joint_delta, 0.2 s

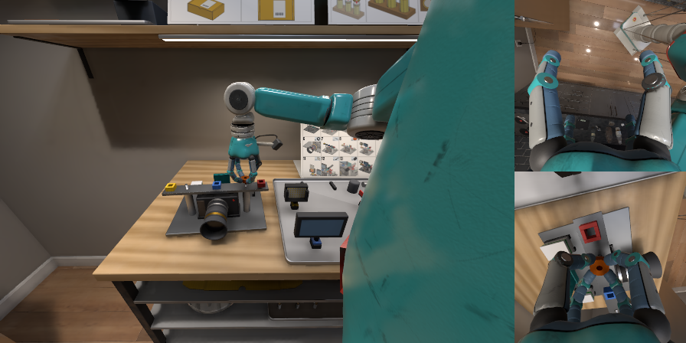R joints 21 55 -22 103 60 -99 -40, 402 -407 134, -1 -1 -100, 34 94 -1, 21, tips 0 -18 121, 16 0 120, 0 16 120, -18 0 121. L joints 157 90 -122 91 -52 116 -63, 324 425 627, 0 0 -100, 0 -100 0, 126, tips 0 73 123, 73 0 123, 0 -73 123, -73 0 123. Torso joints 662. Base. Head -55 28. Camera 128 -75 385, 51 -72 -47, -82 -57 0

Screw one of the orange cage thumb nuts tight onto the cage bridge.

R496497496496494508498486t500509496i486500492m500487493r515500492 B500500500
